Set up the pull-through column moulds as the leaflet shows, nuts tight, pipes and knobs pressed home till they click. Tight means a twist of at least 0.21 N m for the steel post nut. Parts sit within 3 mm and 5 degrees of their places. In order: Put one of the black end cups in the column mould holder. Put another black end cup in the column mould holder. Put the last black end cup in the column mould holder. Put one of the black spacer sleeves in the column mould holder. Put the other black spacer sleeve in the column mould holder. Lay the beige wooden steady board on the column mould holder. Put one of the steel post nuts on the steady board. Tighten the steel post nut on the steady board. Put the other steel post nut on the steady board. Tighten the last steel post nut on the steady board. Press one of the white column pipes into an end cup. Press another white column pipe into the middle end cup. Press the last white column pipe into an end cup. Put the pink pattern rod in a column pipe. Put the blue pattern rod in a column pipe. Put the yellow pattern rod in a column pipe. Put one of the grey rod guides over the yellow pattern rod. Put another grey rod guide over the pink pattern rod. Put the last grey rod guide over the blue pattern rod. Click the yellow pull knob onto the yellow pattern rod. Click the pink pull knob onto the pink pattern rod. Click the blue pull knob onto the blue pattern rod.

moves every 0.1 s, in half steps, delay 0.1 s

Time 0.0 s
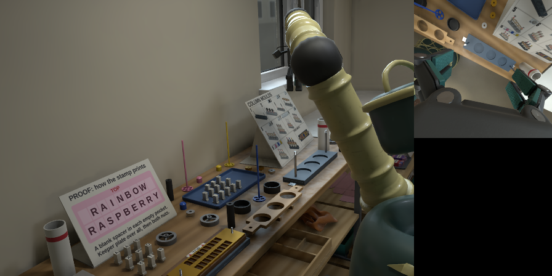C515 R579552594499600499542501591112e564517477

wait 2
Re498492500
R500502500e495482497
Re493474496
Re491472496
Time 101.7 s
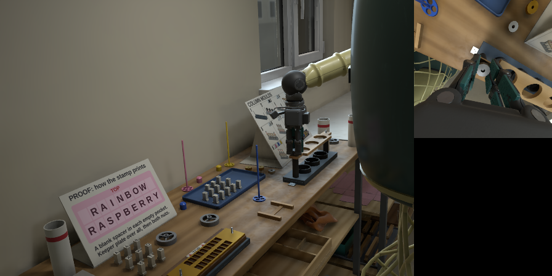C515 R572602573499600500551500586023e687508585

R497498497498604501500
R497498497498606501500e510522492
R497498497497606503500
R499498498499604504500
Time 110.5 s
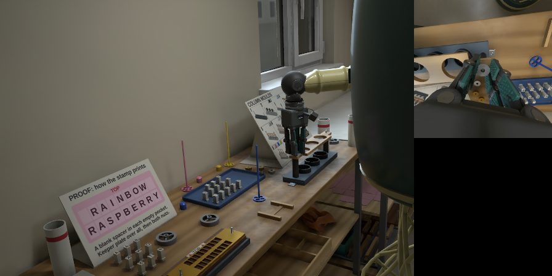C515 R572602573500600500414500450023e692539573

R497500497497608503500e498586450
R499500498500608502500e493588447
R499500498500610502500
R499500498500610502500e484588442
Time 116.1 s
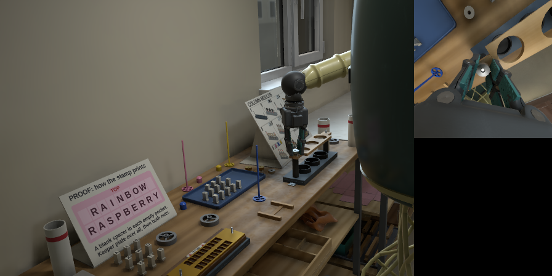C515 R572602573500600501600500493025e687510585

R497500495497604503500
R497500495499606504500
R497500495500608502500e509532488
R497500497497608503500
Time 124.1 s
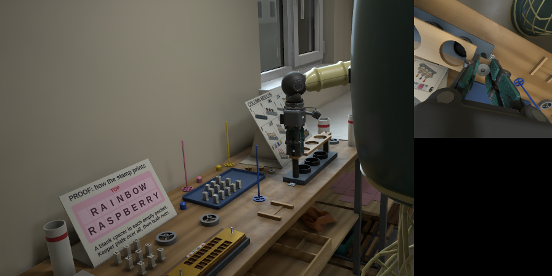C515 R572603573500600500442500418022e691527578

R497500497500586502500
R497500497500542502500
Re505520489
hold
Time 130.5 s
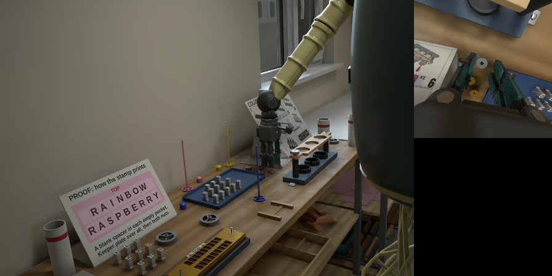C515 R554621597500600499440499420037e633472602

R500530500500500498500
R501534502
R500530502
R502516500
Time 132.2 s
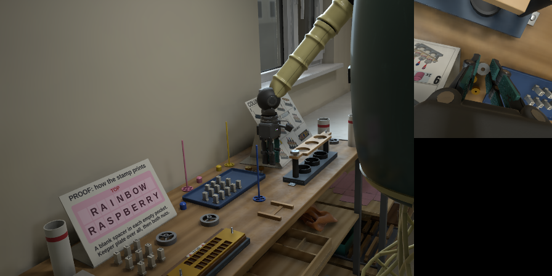C515 R554619598500600499439500420023e636473602

R513464507500494498500e566526492
R518478509500492498500e568540490
R518480511500492500500e567550488
R520480511500492500500e579576483
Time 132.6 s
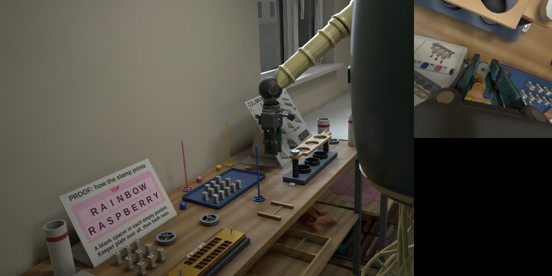C515 R557609600500600499443500418023e652478599

R520482509500492498500e587604475
R517486506500490498500
R517488506500492498500e572634460
R518486509500492500500e560614459
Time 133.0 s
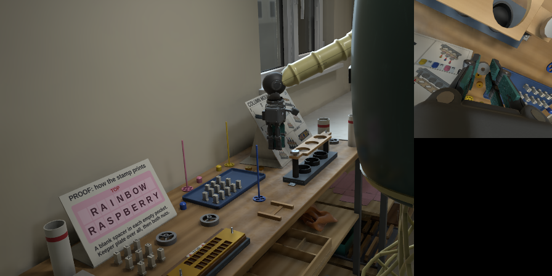C515 R561605602500600499449499414023e670499594

R521488507502492500500e539572469
R521486507502492499500e528538478
R517486506500492498500e520524485
R515486506500492498500
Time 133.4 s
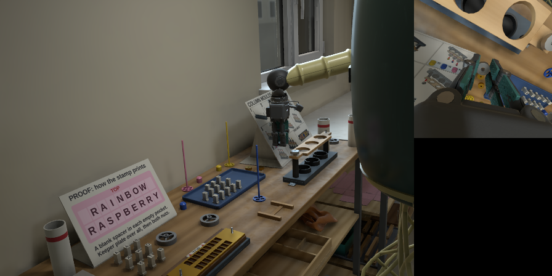C515 R565602604500600499454499411023e681518587

R517486506500492498500
R524486510500488500500
R549486525500478500500
R571488537500470498500
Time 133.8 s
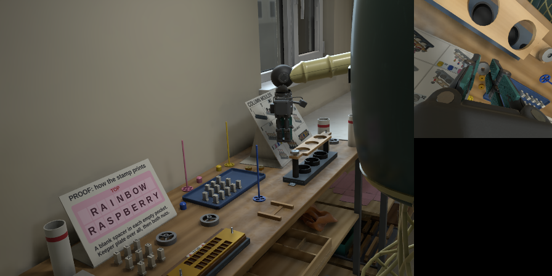C515 R570599607500600499462499407023e685522583

R582490541500466498500
R582492543500464498500
R581494545500464498500e547526454
R581494545500464498500
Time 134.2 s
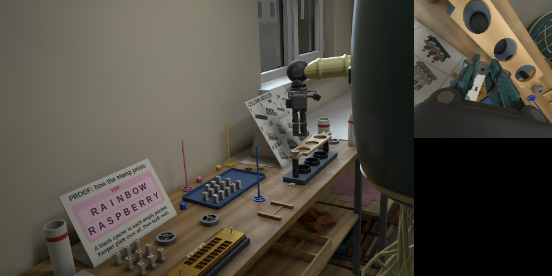C515 R588597616500600499487499401023e697529573

R580492543500464498500
R578490542500464498500
R577490540502464499500
R573494537502466499500
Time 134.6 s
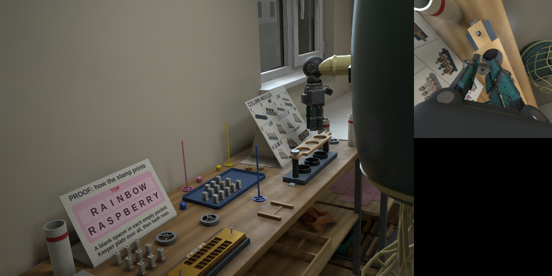C515 R605596626500600499514499401023e706532564

R561498530500470498500
R548502522500476498500e514502485
R533502517500484498500
R523502508500488500500
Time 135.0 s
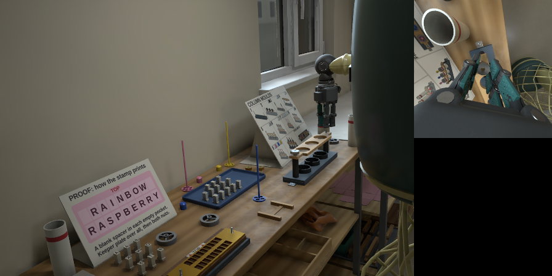C515 R618596633500600499534499406023e712532559

R514500501502492500500
R507498498
R499496496500498498500
hold
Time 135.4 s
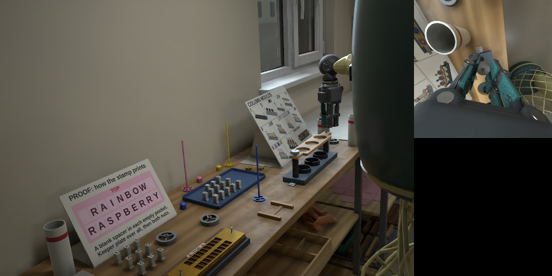C515 R621597635500600500538500408023e714532557

hold
R498498493
hold
hold
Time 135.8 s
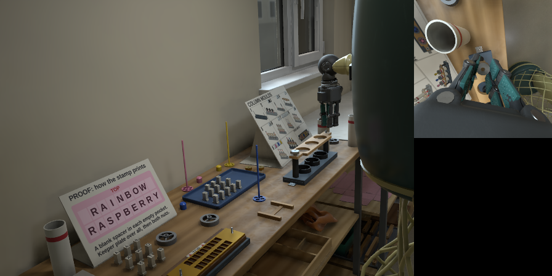C515 R621596635501600499539499408023e714531557

hold
hold
hold
hold
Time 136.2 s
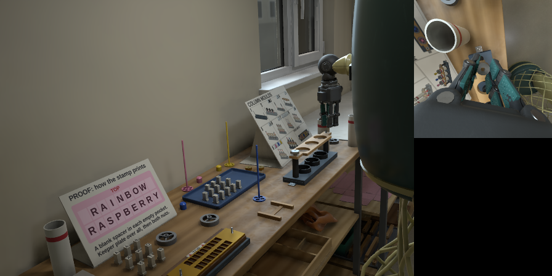C515 R621596634501600500539499408023e714531557

hold
hold
R500502500
R500504500
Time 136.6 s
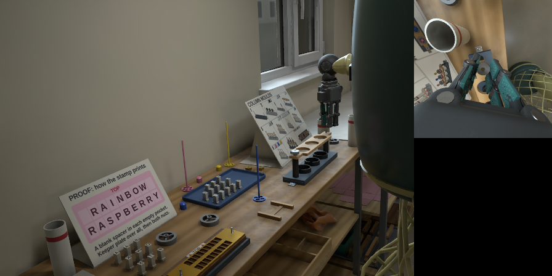C515 R621596634501600500539499408023e714531557

hold
hold
R483508494501500502500
R469514490503500503500
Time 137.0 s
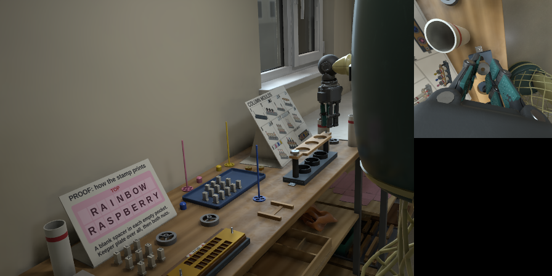C515 R621597634501600500539499408023e714531557

R477512494
R492506498
R500508498
R500510498
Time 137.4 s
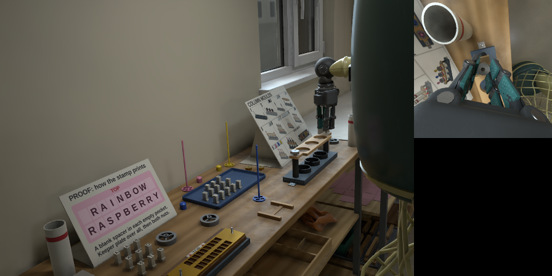C515 R617599633500600501539501408023e712532559

R498512500
R498512500
hold
hold
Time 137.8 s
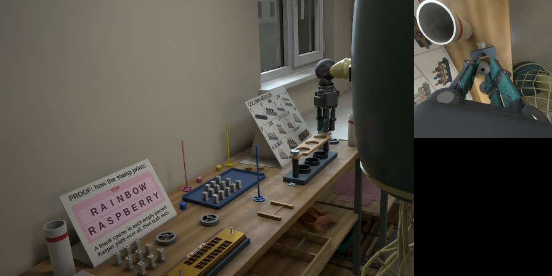C515 R617600633500600501539501408023e712532559

hold
Re500480508
Re502460515
Re502454517
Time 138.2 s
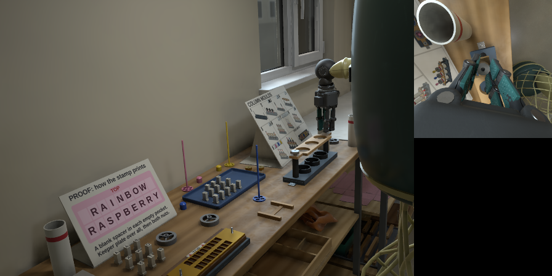C515 R617600633500600501539501408023e712530559

Re500458516
Re500458515
R500506500e498456516
Re499458514
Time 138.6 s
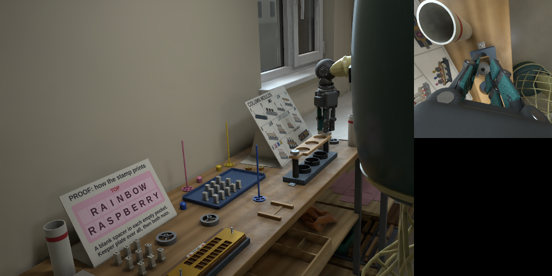C515 R617600633500600501539501408023e712521563

Re497462514
Re497464512
Re497462512
Re495462513
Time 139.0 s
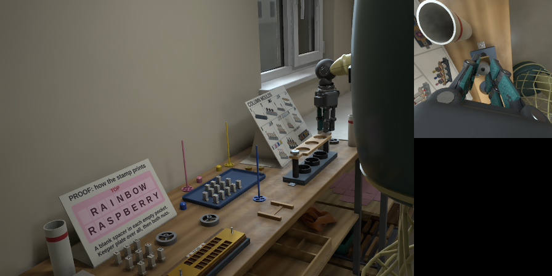C515 R617601633499600501539501408023e712512565

Re495464511
Re493462513
Re493468511
Re491468512
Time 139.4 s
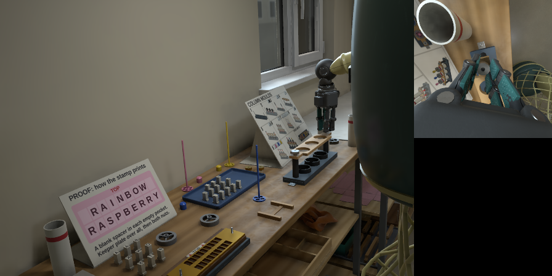C515 R617601633499600501539501408023e711504568

Re491464512
Re491470510
Re491470510
Re491470510
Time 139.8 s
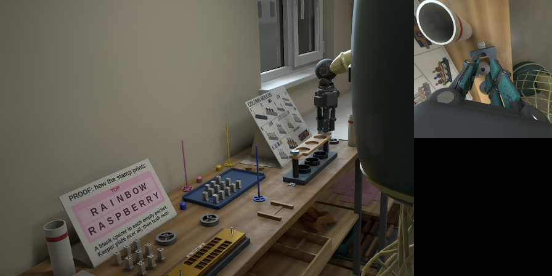C515 R617601633499600501539501408023e709498570

Re491472510
Re491474510
hold
hold
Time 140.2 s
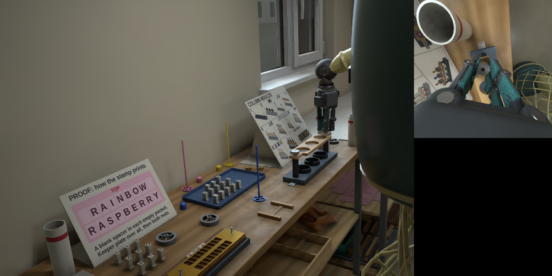C515 R617601633499600501539501408023e708492572

Re487464511
Re482454514
Re482464514
Re485476511
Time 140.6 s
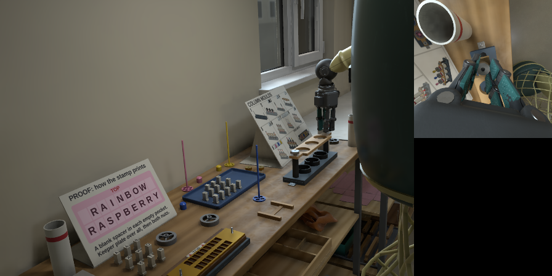C515 R617601633499600501539501408023e705487573

R500504502e485476511
R500504502502500500500e488478507
Re485476509
Re485480509
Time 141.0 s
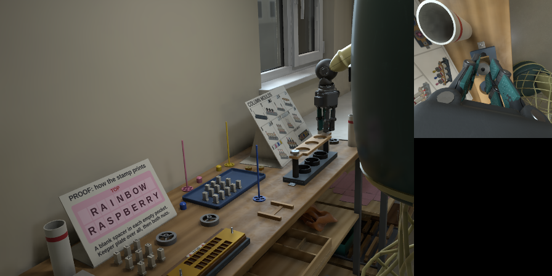C515 R617601633499600501539501408023e703481575

Re485480509
Re485482509
Re486478507
Re483478508
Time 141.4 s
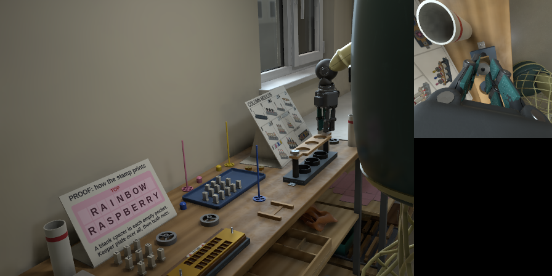C515 R617601633499600501538501408023e701477576

Re486480507
Re486480507
Re483482508
Re483482508
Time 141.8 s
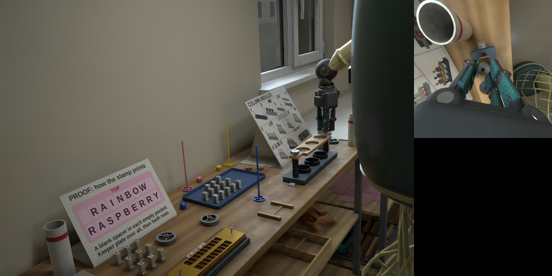C515 R617601633499600501538501408023e698472578

Re483482508
Re483484508
Re482480508
Re482482508
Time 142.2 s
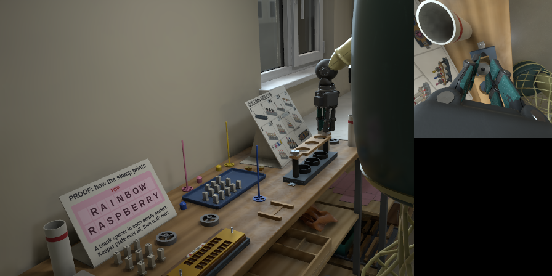C515 R617601633499600501538501408023e695468579

Re482482508
Re482482508
Re480480507
R498504501e480482507
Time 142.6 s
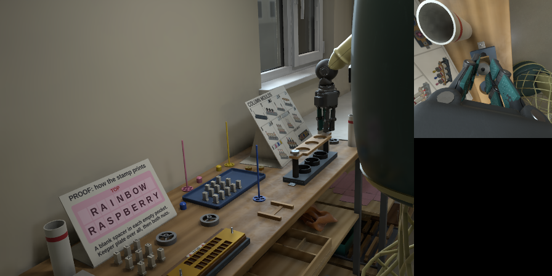C515 R617601633499600501538501408023e691464580

Re480482507
Re482486508
R498504501500498500500e480482507
Re480482507
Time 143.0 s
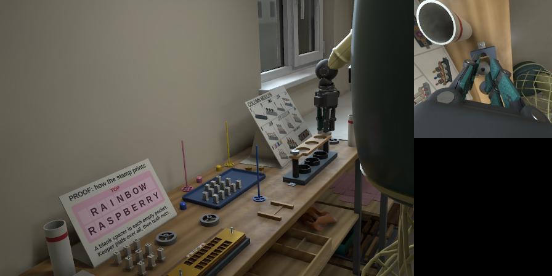C515 R617601633499600501538501408023e687460582

Re480486507
Re478484507
Re478482507
Re478482507
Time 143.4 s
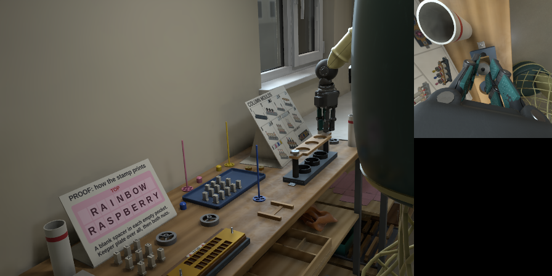C515 R617601633499600501539501408023e683456583

R498504501502516500500
R498504501502548500500
R498504501501572502500e493498502
R498504501501588502500
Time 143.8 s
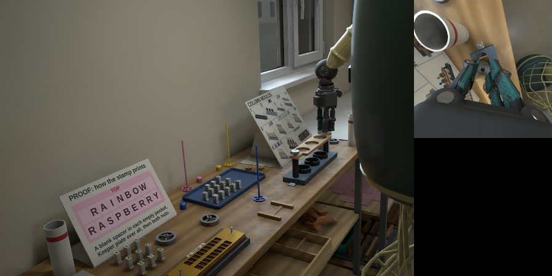C515 R617601633500600501517501401023e680453584

R498504501501598502500e484490504
R498504501501602502500
R498504501501602502500e484492504
R498504501501604504500e480490505
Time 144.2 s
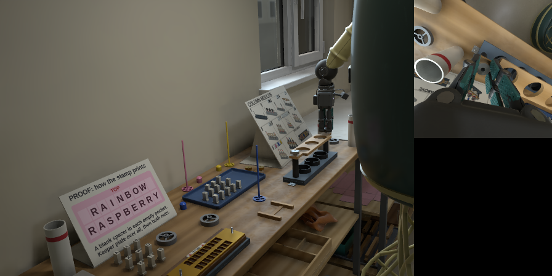C515 R617601633500600501448501415023e678451584

R498504501501606504500
R498504501500608502500e480490505
R498504501500608502500e476486506
R496504501501608502500e476486506
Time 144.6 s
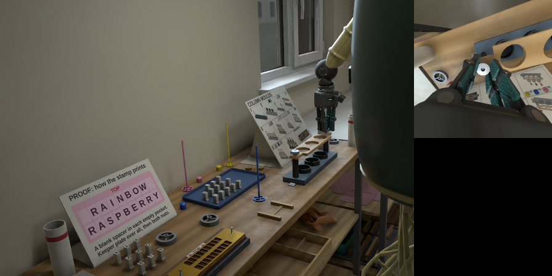C515 R617601633500600501403500477023e674449585

R496504501501608502500e474486506
R498504501501608504500e472484505
R498504501501608504500e467482506
R498504501501608502500
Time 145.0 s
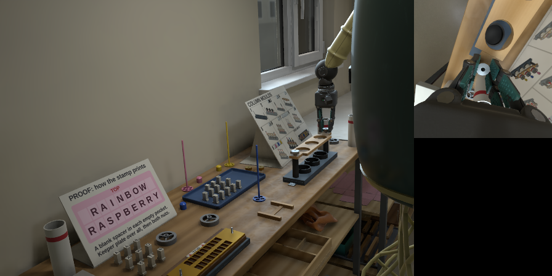C515 R617601633500600501416499554023e669445586

R496504501501608502500e461482507
R496502501501606502500e455480507
R496502501501606502500e449478508
R496502501501608502500e445478507
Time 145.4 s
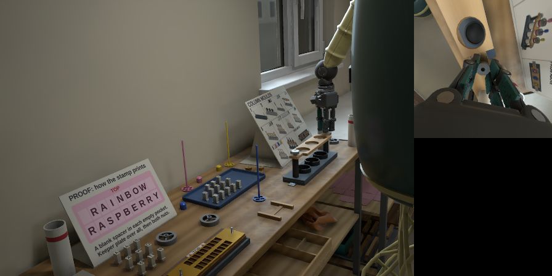C515 R617601633500600501479499598023e661441587

R496502501501608504500e443480506
R496502501500598502500e434478506
R496502501500584502500
R496502499500574502500e443486504
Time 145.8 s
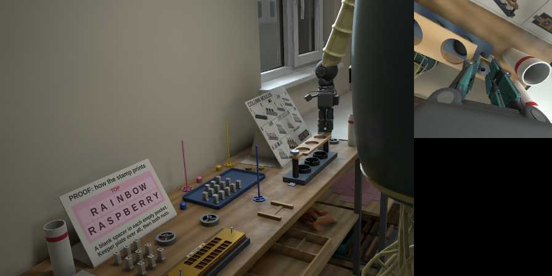C515 R617601633500600500552500586023e649436588

R496502499500554502500
R496502501500526500500e466496504
hold
hold
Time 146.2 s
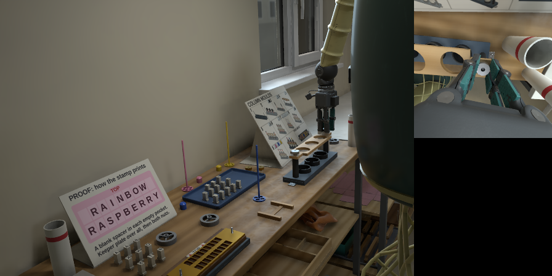C515 R617601633500600500575500566023e640434589

hold
R496502499502500500511
hold
R496502499
hold
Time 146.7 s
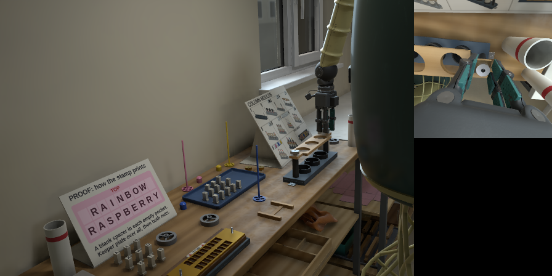C515 R617602633500600501575499566034e638433589

R499498498500476500500
R499498496500432500500
R499498496500402498500
R501498496500392498500e561522497
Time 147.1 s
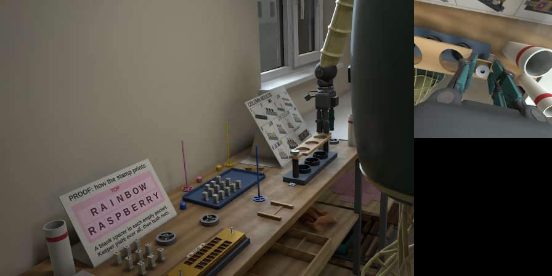C515 R617602634499600501559500581034e643434589

R500498498500392498500
R499498498500392498500e563528497
R497496495502392499500
R498498493502390499500e554532497
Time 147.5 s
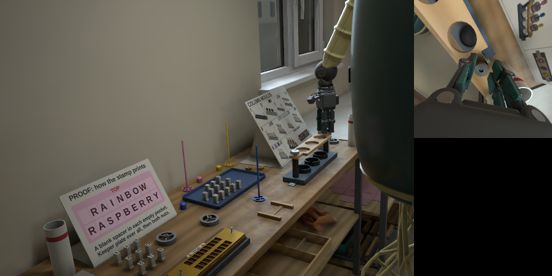C515 R617602634499600500481500598034e655438587

R498498493503390497500
R499496496501390496500e548538500
R498498493500392498500e543540501
R498498493500392498500
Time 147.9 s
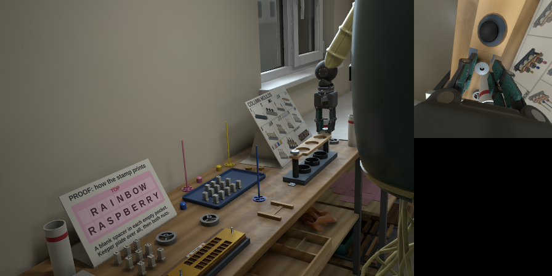C515 R617602634500600501415499552034e665441586

R496498493502392499500e539544502
R496496493502394499500
R498498493501396496500e528544505
R497498495501398496500e525546506
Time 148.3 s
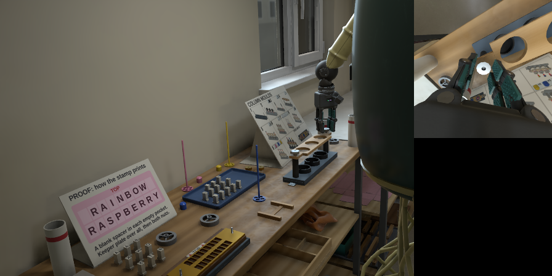C515 R617602634499600501403499474034e672444584

R497498495500396498500e525546506
R497498495500396498500e523546508
R499500496500396498500
R499500496500396498500e523550508
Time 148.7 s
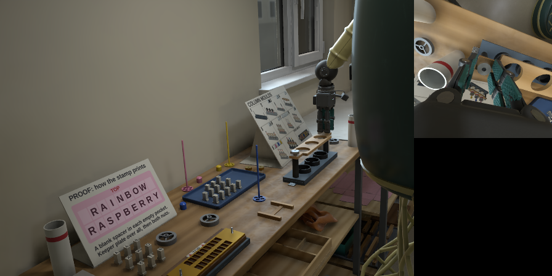C515 R617602634499600501449500414034e676446583

R499502496500396498500e514544510
R499502498500396498500
R497502497500396498500e512542509
R499500498500396498500
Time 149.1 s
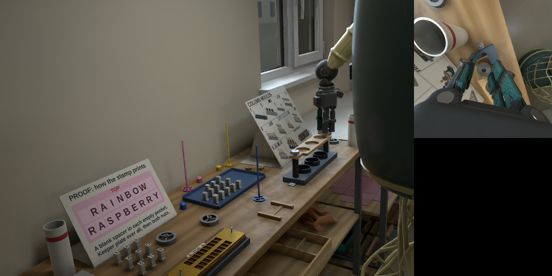C515 R617601634499600501525501403034e680449582

R500500498501396496500e510540509
R499502498500396498500
R499502498500396498500e506536510
R499500498500396498500
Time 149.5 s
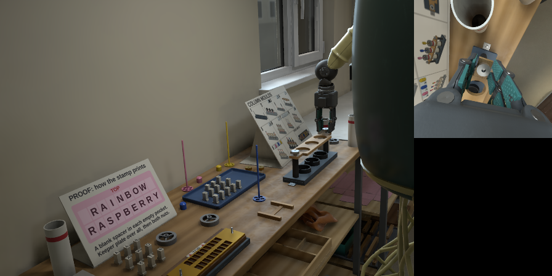C515 R617601633499600501586501449034e683452582

R500502498500398498500e506536510
R499502498500428498500
R499500498500470498500
R497500497500494500500
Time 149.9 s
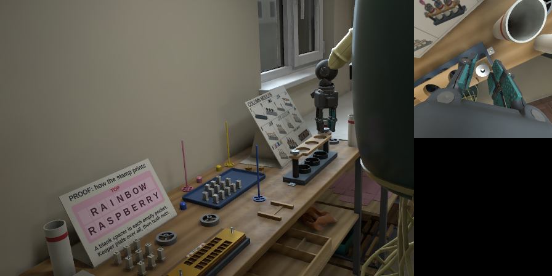C515 R617601634499600501599501516034e684453582

R499500498500500500478
hold
hold
hold
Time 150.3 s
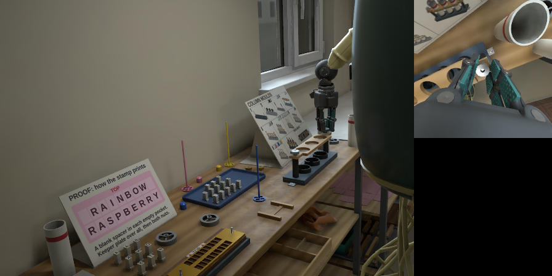C515 R617601633499600500598500519024e684454581

hold
R498502500502532500500
R498502500501574502500e491522512
R498502500500598502500e486516513
